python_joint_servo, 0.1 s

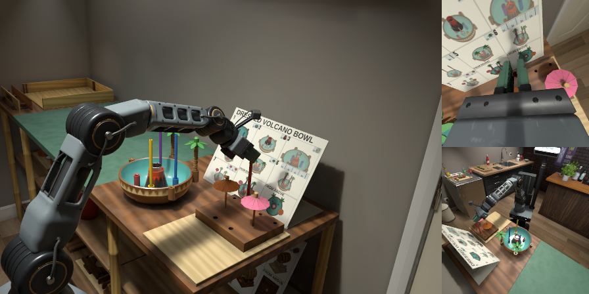R joints 16 23 82 -34 31 -135, 647 -221 219, 62 -48 -63, -61 -79 -1, 11. Torso joints 406. Base. Camera -345 -635 668, 82 43 -37, 49 -87 6
arm.servo_j([0.272, 0.395, 1.427, -0.599, 0.543, -2.356])
arm.gripper.move(0.011)
torso.move(0.406)
base.move(0.000, 0.000, 0.000)

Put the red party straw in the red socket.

arm.gripper.move(0.006)
base.move(0.000, 0.000, -0.001)
